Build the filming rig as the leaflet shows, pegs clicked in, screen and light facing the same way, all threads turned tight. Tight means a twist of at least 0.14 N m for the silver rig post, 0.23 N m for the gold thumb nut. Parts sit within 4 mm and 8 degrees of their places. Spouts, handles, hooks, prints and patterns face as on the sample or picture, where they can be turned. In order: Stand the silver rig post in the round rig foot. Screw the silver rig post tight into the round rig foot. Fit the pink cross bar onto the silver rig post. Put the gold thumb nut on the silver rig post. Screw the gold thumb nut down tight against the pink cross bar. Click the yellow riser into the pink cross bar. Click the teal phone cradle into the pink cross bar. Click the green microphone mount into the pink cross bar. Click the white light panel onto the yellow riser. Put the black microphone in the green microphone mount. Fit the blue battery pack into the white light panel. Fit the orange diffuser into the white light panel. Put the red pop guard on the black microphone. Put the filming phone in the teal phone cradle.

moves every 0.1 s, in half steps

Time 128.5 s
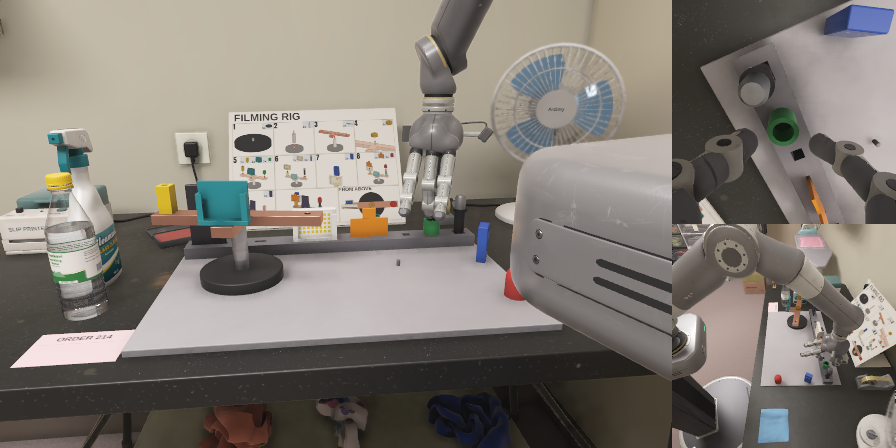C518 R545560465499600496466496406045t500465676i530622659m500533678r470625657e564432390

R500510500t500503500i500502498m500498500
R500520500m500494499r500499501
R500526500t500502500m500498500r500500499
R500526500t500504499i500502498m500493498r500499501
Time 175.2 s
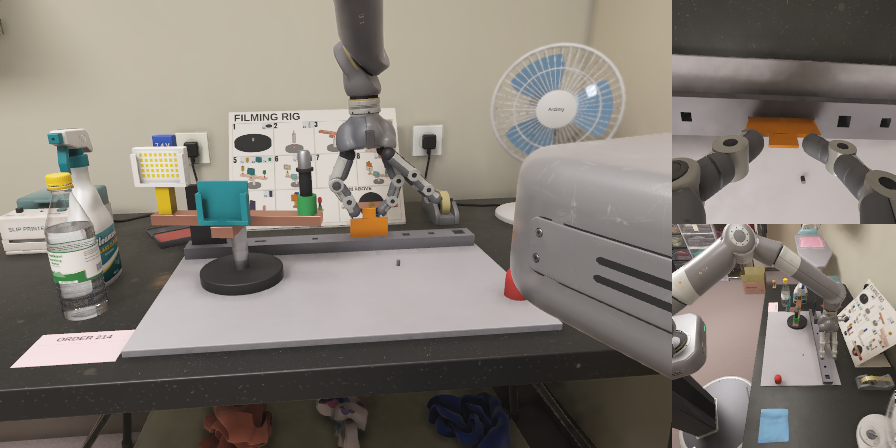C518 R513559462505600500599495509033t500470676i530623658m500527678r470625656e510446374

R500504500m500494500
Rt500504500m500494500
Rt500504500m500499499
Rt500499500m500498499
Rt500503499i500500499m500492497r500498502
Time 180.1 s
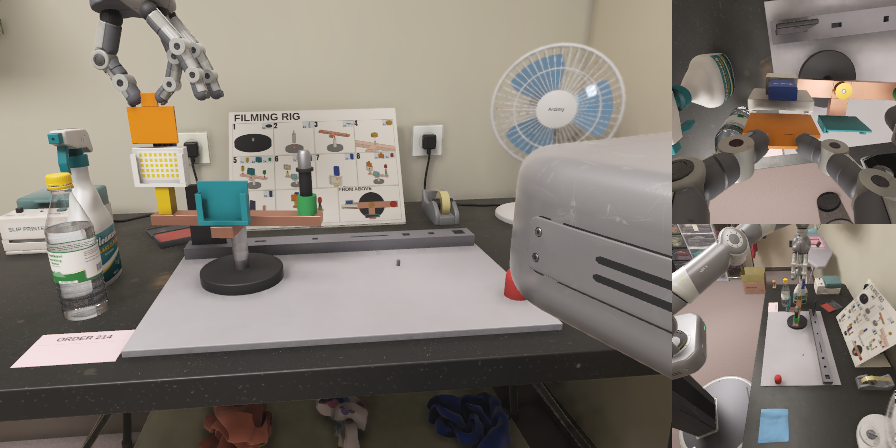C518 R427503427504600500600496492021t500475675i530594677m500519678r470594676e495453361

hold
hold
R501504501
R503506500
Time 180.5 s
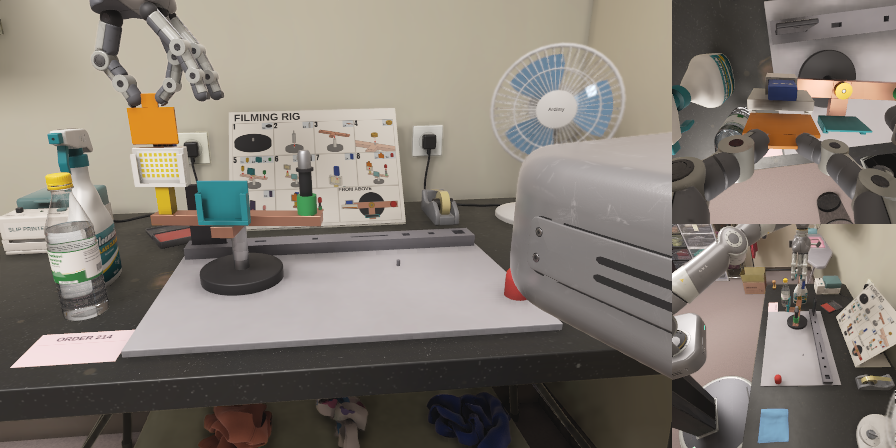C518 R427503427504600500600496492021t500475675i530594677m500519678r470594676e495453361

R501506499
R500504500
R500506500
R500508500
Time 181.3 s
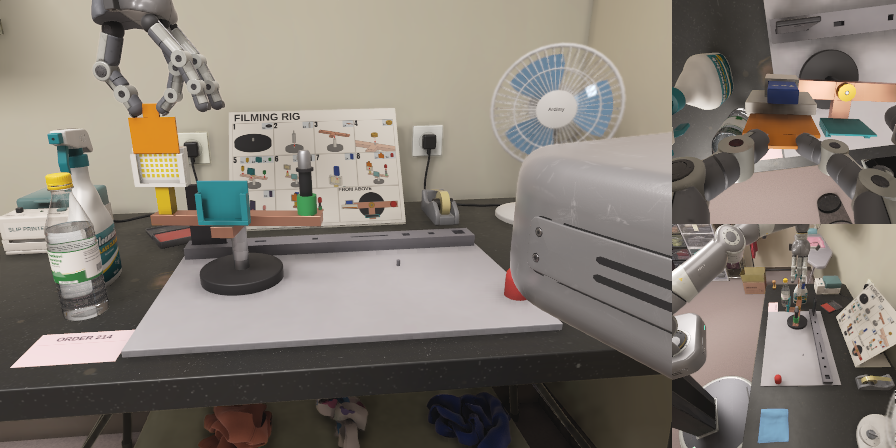C518 R427507427504600500600496492021t500475675i530594677m500519678r470594676e494452358

R501510501
R500510500
R500510500
R500510500
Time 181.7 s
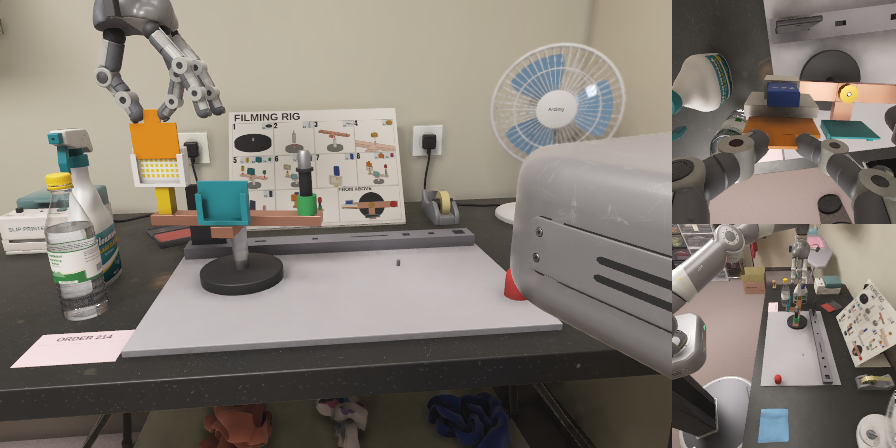C518 R427509427504600500600496492021t500475675i530594677m500519678r470594676e493451357

R500510500
R500512500t500511496m500485495
R500512500
R500512500
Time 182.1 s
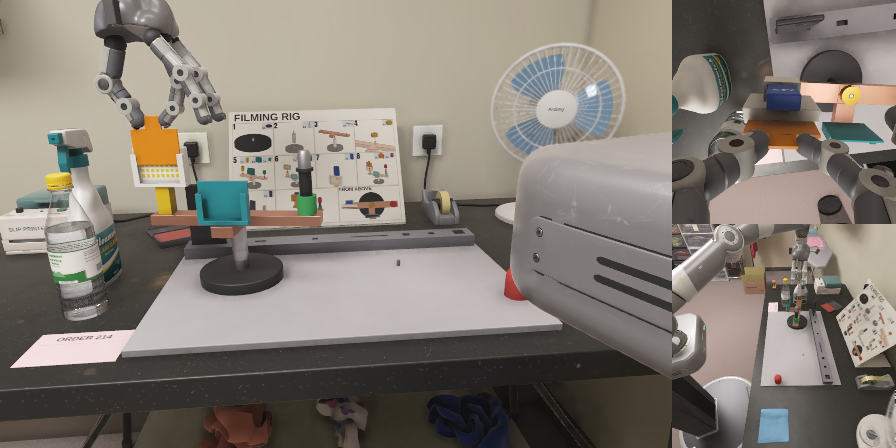C518 R427511427504600501600496492021t500476675i530594677m500520678r470594676e493452357

R500510500
R500510500
R500510500
R501512501
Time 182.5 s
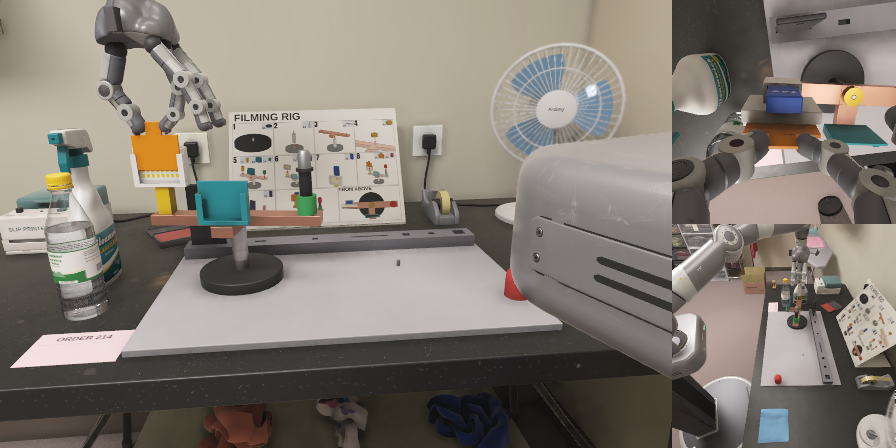C518 R427514427504600500600496492021t500476675i530594677m500520678r470594676e492452356

R501512501
R500510500
R500510500
R500510500
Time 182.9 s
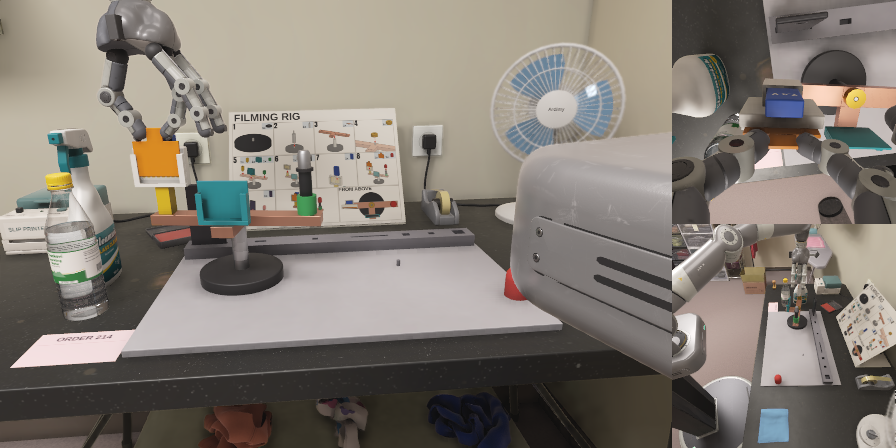C518 R427516427504600501600496492021t500476675i530594677m500520678r470594676e492452355

R500512500
R500512500
R500510500
R500510500
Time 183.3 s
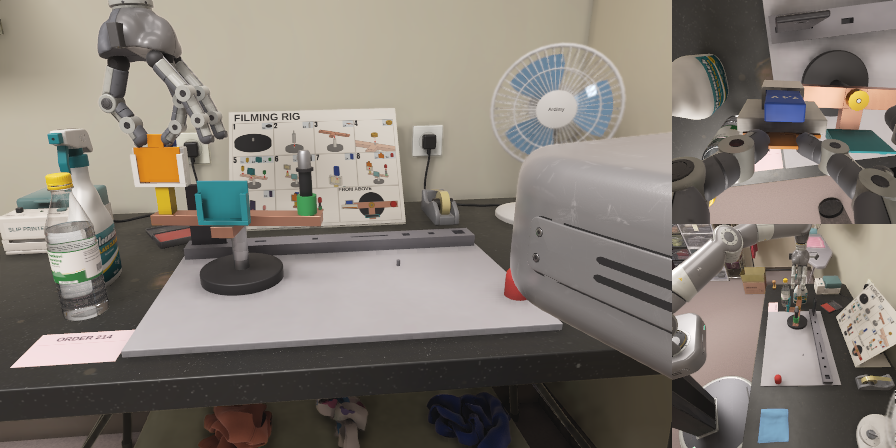C518 R427519427504600500600496492021t500476675i530594677m500520678r470594676e492452355

hold
R500500500
hold
hold
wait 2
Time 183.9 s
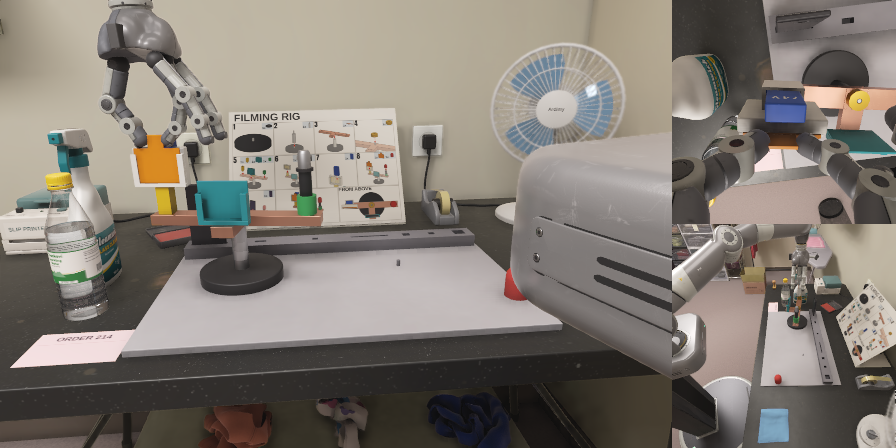C518 R427519427504600501600496492021t500476675i530594677m500520678r470594676e492452355

hold
R501502499t500510497m500485495
Rt500504499m500493498
Rt500499500m500501500
R501498501t500498500m500502500
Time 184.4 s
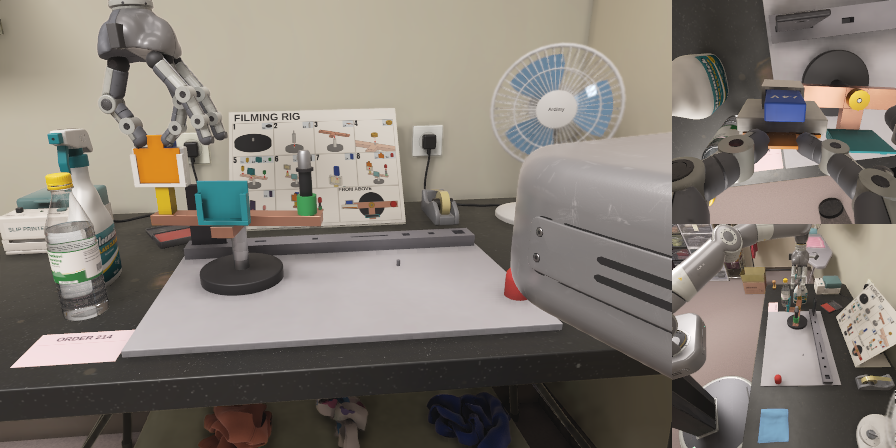C518 R427519427504600501600496492022t500475675i530594677m500521678r470594676e491452354

R501492501t500497500m500503500
R500480500t500496500m500503500
R503460500t500495500i500511494m500507500r500511495
R510448498i500517491r500520489
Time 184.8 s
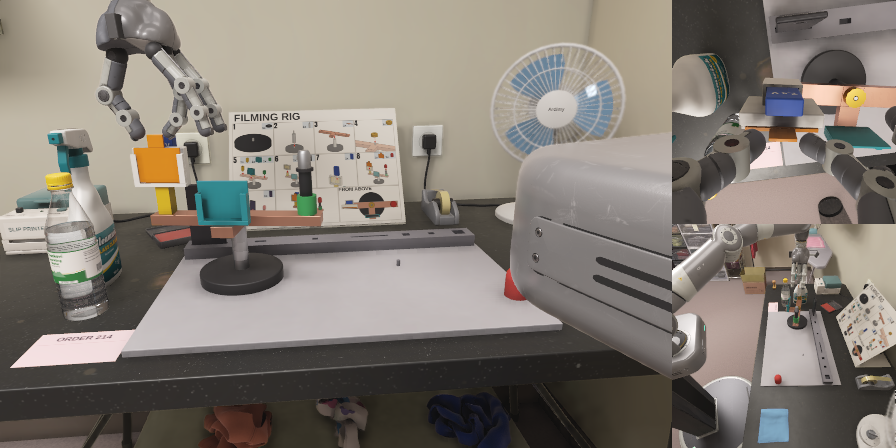C518 R427514427504600501600496492031t500471675i530596676m500525678r470596675e492451355

R531460496t500492501i500517490m500510500
R548482493i500516489r500515490
R556494489i500514489r500511492
R569504488i500511492r500509493
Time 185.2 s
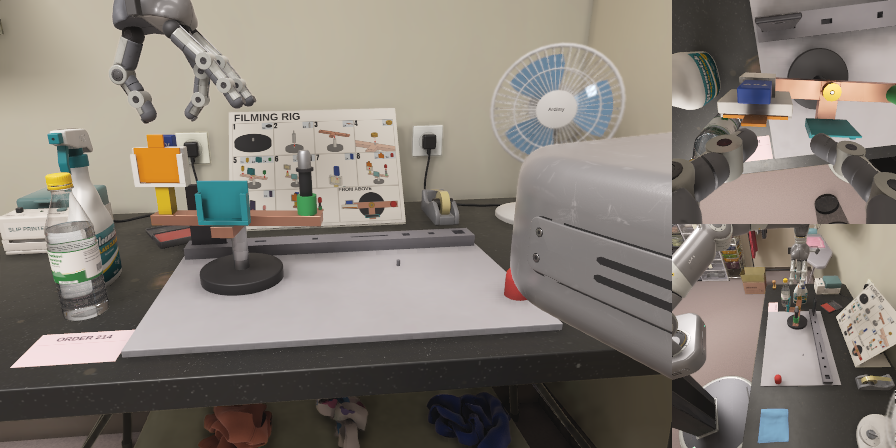C518 R434509426503600500600497492046t500465676i530616664m500534678r470616664e494439347

R584514486501502499500r500506495
R594520484i500503498r500504497
R600522484499502499500
R601522485499504499500
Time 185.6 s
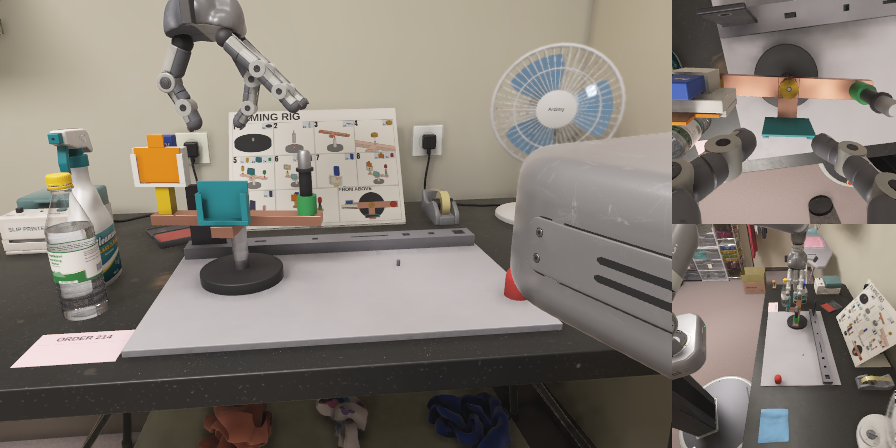C518 R456513423503600501600497491048t500463676i530625657m500535678r470625657e499425337

R600522484
R601522482500502497500i500501499
R601522482500502497500e526468478
R600522484e526470483
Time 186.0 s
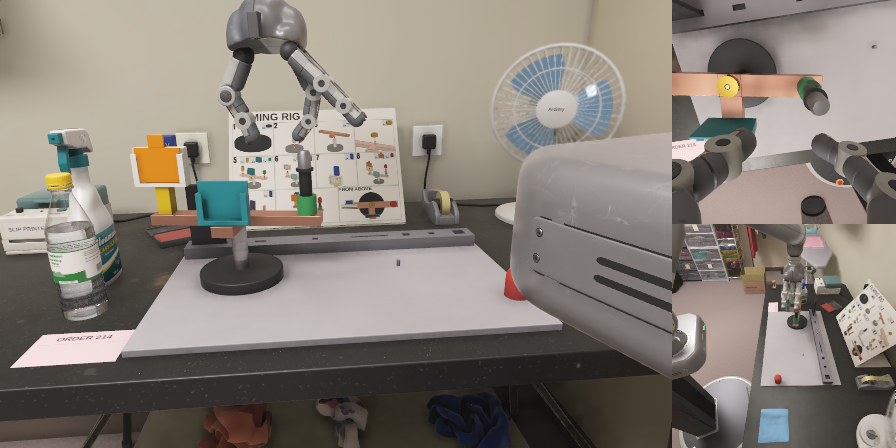C518 R478518419503600500599497489048t500463676i530623658m500535678r470625657e507415331

R599522485499502499500i500502498
R601522485499504499500
R601522485
R600522484500502497500
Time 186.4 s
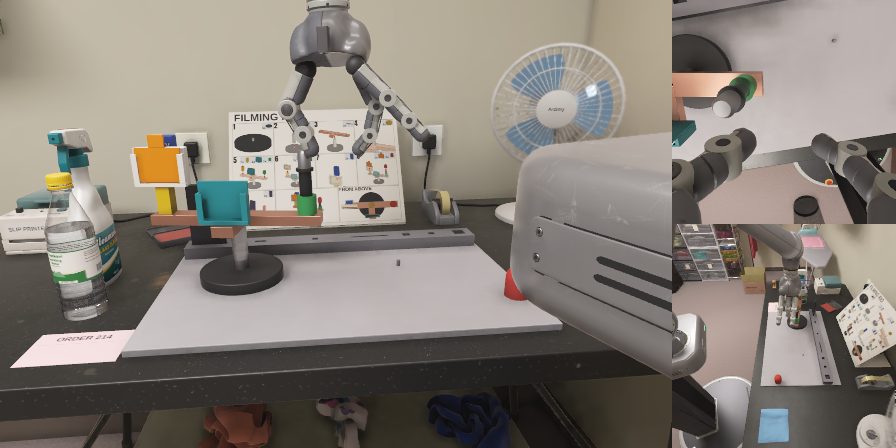C518 R501523416503600500599497487048t500463676i530623659m500535678r470625657e514408330

R600522484500502497500
R600522484i500503497
R600522484499504499500
R600522484
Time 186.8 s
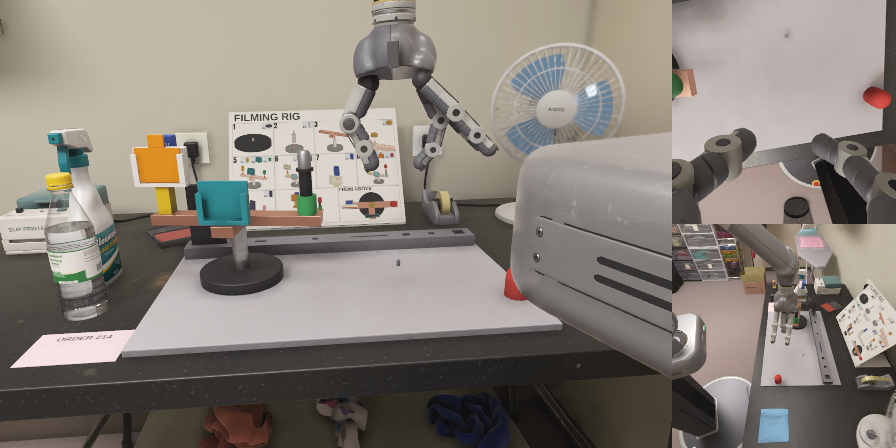C518 R523528412504600499599496486048t500463676i530623659m500535678r470625657e522403331

R600522484
R600524484501502499500
R600524484
R599528485499502499500
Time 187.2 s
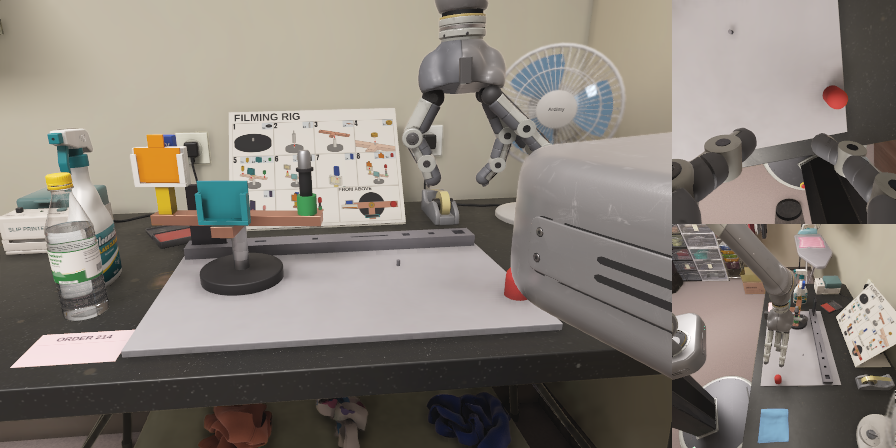C518 R545533409504600500599496484048t500463676i530622659m500535678r470625657e530400335

R594538487499504499500
R582556489
R566572488
R546580491
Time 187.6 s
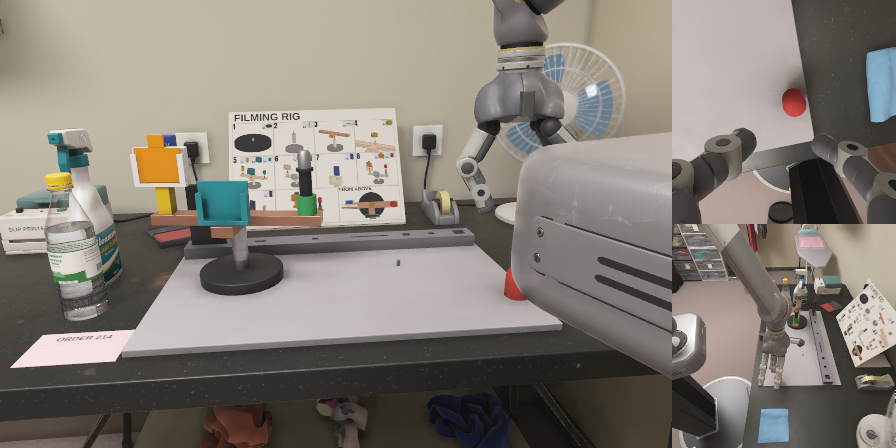C518 R562543407504600499598496483048t500463676i530622659m500535678r470625657e533403347

R525580496
R510566498
R501546499
R500524500
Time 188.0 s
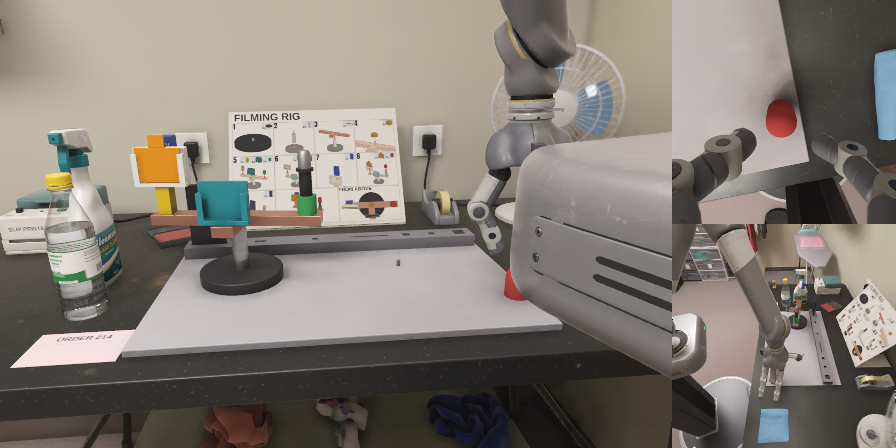C518 R567560406504600499598496483048t500463676i530622659m500535678r470624657e533410359

R500508500
hold
hold
R500502500t500501500i500502498m500499500
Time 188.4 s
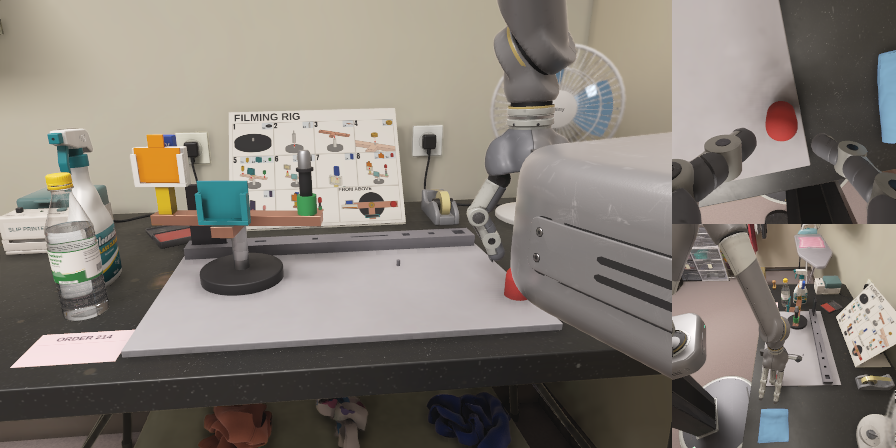C518 R567561406504600499598496483048t500463676i530622659m500535678r470624657e533411359

R500516500t500503499m500496499
R500530500t500507499i500500499m500491498r500497503
R500542500t500503499i500503497m500497499r500499500
R500546500t500499500i500505496m500501501r500501499
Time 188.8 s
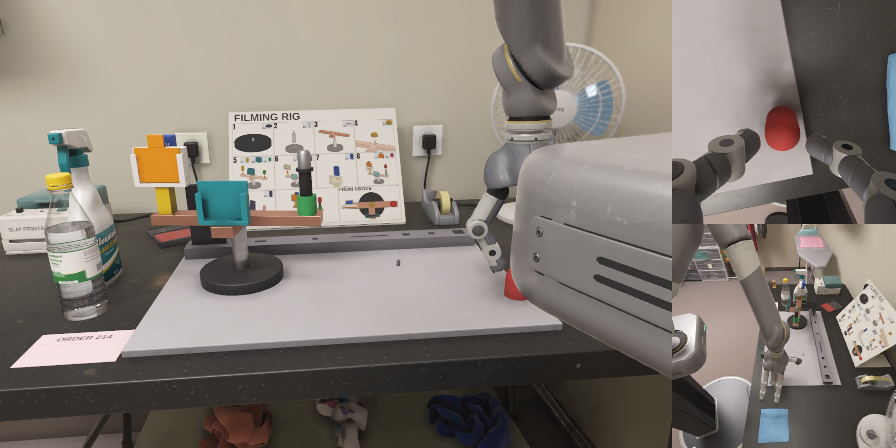C518 R567567406504600499598496483038t500467675i530619662m500529677r470623659e533414364

R500538500i500505496r500502498
R500526500t500503501i500504496m500498501
R500514500m500495500
R500506500t500504500m500495500
